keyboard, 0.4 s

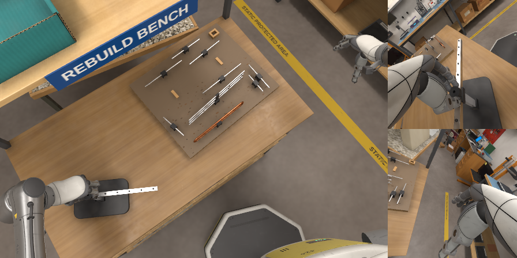R 495 823 485, 0 100 0, -23 0 97, 104, tips 9 -10 133, 25 112 135, 7 113 135, -11 113 131. L -337 940 77, 0 100 0, -86 0 -51, 19, tips 15 -31 134, 26 -67 136, 7 -66 135, -11 -47 60. Base. Camera 1098, 0 95 30, 100 0 0

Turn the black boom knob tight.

L> f1 e7 x15
